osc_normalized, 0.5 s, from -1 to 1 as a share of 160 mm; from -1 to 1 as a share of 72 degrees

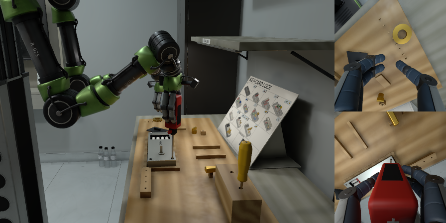R 508 -170 199, 2 -2 -100, -42 -91 1, 35, tips 0 -24 144, 12 29 146, -12 27 146. L 488 317 96, 0 1 -100, 66 75 0, 21, tips 0 20 145, 12 -19 146, -12 -19 146. Base. Camera 439 -1056 465, 5 96 -27, 100 -5 0

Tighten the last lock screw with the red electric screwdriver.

[0.000, 0.000, -0.005, 0.000, 0.000, 0.000, 0.68, 0.000, 0.000, 0.000, 0.000, 0.000, 0.000, 0.000, 0.000, 0.000, 0.000, 0.000, 0.000, 0.000, 0.000, 0.000, 0.66, 0.000, 0.000, 0.000, 0.000, 0.000, 0.000, 0.000, 0.000, 0.000, 0.000, 0.000, 0.000]
